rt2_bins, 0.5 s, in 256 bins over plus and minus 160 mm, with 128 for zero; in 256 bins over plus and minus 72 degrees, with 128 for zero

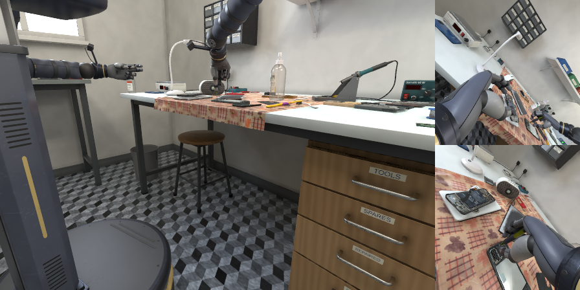R 556 -162 818, 14 7 -99, 90 40 16, 22, tips 15 29 125, 24 66 125, 6 65 125, -10 40 62, -22 40 56. L 470 230 905, 29 -96 0, -96 -29 0, 35, tips 15 -22 124, 24 -72 125, 6 -72 125, -10 -40 66, -22 -39 59. Base. Camera -283 -670 856, 82 49 -29, 52 -86 0

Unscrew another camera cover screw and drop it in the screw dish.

0 128 129 130 128 128 105 196 128 128 128 128 128 128 128 128 128 128 128 130 128 127 130 128 128 128 128 128 128 163 128 128 128 128 128 128 128 128 128 128 128 128 128 128 128 128 128 128
